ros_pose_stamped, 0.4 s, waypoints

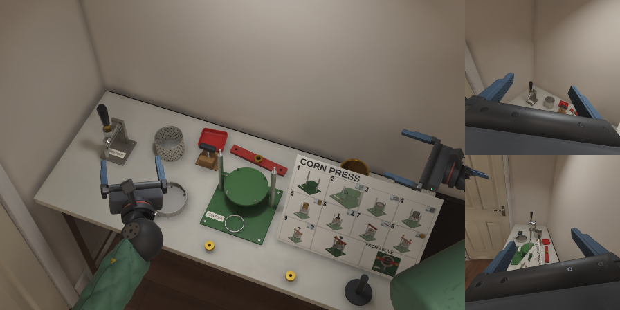R 593 -190 1257, 66 74 -8, 72 -61 33, 110. L 632 465 1380, 99 -1 -12, -3 -99 -15, 110. Base. Camera -145 403 2482, 56 -12 -82, -23 -97 -1
right_pose: {position: {x: 0.5928, y: -0.1904, z: 1.2572}, orientation: {x: -0.611, y: -0.410, z: -0.657, w: 0.168}}
right_gripper: {position: 0.1100}
left_pose: {position: {x: 0.6324, y: 0.4646, z: 1.3802}, orientation: {x: -0.746, y: 0.062, z: -0.661, w: 0.047}}
left_gripper: {position: 0.1100}
base: {forward: 0.0000, left: 0.0000, turn_left: 0.000}

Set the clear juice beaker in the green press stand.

right_pose: {position: {x: 0.5993, y: -0.1966, z: 1.2418}, orientation: {x: -0.580, y: -0.490, z: -0.642, w: 0.108}}
right_gripper: {position: 0.1060}
left_pose: {position: {x: 0.6310, y: 0.4636, z: 1.3811}, orientation: {x: -0.745, y: 0.063, z: -0.662, w: 0.047}}
